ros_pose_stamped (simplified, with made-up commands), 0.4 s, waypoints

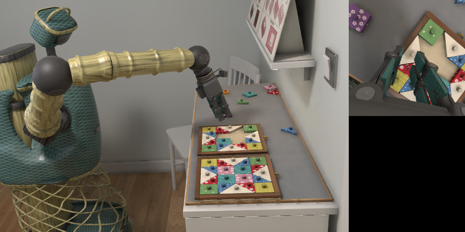R 795 -230 84, 31 16 -94, 44 -90 0, 25. Base. Camera 904 -1588 629, -19 91 -37, 98 17 -9
pose: {position: {x: 0.7949, y: -0.2296, z: 0.0839}, orientation: {x: -0.959, y: -0.221, z: -0.173, w: 0.042}}
gripper: {position: 0.0246}
base: {forward: 0.0000, left: 0.0000, turn_left: 0.000}

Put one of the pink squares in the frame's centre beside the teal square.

pose: {position: {x: 0.7783, y: -0.0663, z: 0.0884}, orientation: {x: -0.960, y: -0.217, z: -0.172, w: 0.040}}
